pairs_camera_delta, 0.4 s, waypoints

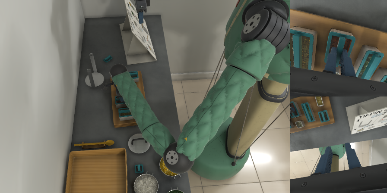R -23 -394 1300, 1 59 81, -14 -80 58, 30. L -125 8 1404, 1 59 81, -13 -80 58, 11. Base. Camera 2017, -1 -59 -81

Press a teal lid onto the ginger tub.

R: position x=+0 y=+0 z=+0 | L: position x=+0 y=+1 z=+0 rotation rx=+0.0 ry=+0.1 rz=+0.0 grip=+19 | base forward=+0 left=+0 turn_left=+0.0
